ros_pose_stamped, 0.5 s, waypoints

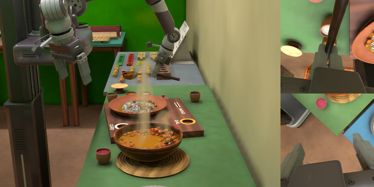R 169 -480 355, 16 22 -96, 79 -61 -1, 94. L 417 312 147, -42 9 -90, -21 -98 0, 10. Base. Camera 406 -1700 685, -3 95 -30, 100 2 -2
right_pose: {position: {x: 0.1692, y: -0.4800, z: 0.3548}, orientation: {x: -0.888, y: -0.438, z: -0.123, w: 0.065}}
right_gripper: {position: 0.0940}
left_pose: {position: {x: 0.4169, y: 0.3122, z: 0.1472}, orientation: {x: -0.970, y: 0.101, z: 0.221, w: 0.022}}
left_gripper: {position: 0.0099}
base: {forward: 0.0000, left: 0.0000, turn_left: 0.000}

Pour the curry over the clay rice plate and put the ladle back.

right_pose: {position: {x: 0.1691, y: -0.4784, z: 0.3555}, orientation: {x: -0.888, y: -0.438, z: -0.123, w: 0.065}}
left_pose: {position: {x: 0.4170, y: 0.3134, z: 0.1468}, orientation: {x: -0.970, y: 0.101, z: 0.221, w: 0.021}}
left_gripper: {position: 0.0000}
base: {forward: 0.0445, left: 0.1273, turn_left: 0.001}
